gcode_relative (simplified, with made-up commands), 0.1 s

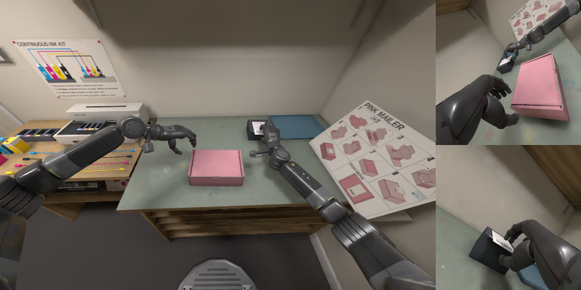R 692 -244 79, 77 -3 -64, 64 -2 77, 35, tips 15 22 125, 24 72 125, 6 73 125, -10 40 66, -21 39 60. L 528 127 139, 13 -23 -97, -47 84 -26, 49, tips 15 -15 124, 21 -79 125, 4 -79 125, -13 -79 122, -28 -81 109. Base. Head -1 42. Camera 100 0 576, 71 -1 -70, -1 -100 0

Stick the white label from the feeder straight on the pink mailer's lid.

T1 G91 G1 X0.4 Y-0.2 Z0.2 A0.0 B0.0 C0.0 S35.8
T2 G91 G1 X0.0 Y0.0 Z0.0 A0.0 B0.0 C0.0 S48.7
